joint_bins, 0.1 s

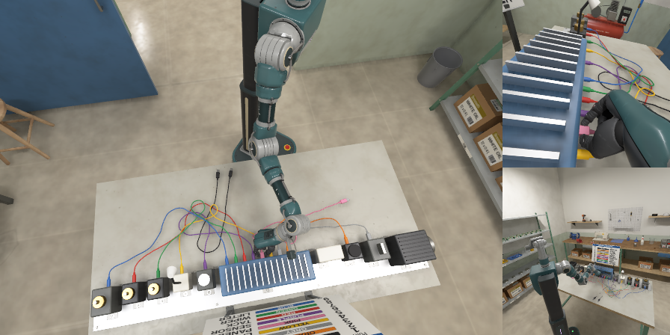R joints 12 29 32 68 -26 -92 123, 331 -674 55, 18 -37 -91, -91 -42 0, 3, tips 9 35 124, 16 61 126, 7 45 62, -10 43 56, -22 42 51. Torso joints 806. Base. Camera 329 -775 1142, -19 34 -92, 86 51 1

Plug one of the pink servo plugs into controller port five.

128 128 128 128 128 128 128 10 128 128 128 128 129 127 128 128 128 128 128 128 128 128 128 128 128 128 128
